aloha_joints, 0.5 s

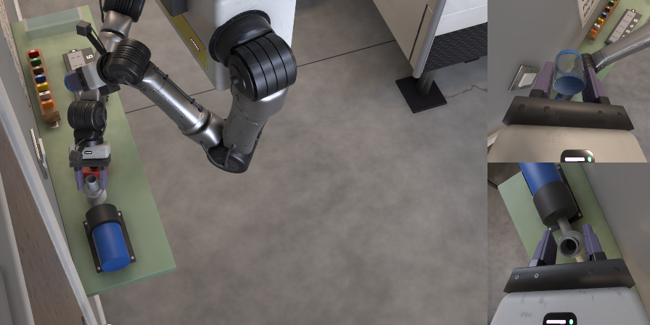R joints 3 23 -48 96 -145 39 -25, 352 -27 99, 32 62 -72, 89 -45 0, 46. L joints -1 -9 -49 138 -2 -98 142, 294 -91 414, 44 -57 -69, -90 -24 -37, 49. Torso joints 681. Base. Camera 546 993 1803, -28 -44 -85, -87 50 2
[-0.020, -0.152, -0.854, 2.405, -0.043, -1.704, 2.471, 0.52, 0.045, 0.404, -0.845, 1.679, -2.539, 0.681, -0.434, 0.49, 0.681, 0.000, 0.000, 0.000]

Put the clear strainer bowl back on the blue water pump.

[-0.020, -0.152, -0.854, 2.406, -0.043, -1.704, 2.471, 0.43, -0.008, 0.482, -0.812, 1.814, -2.548, 0.721, -0.397, 0.49, 0.681, 0.000, 0.000, 0.000]
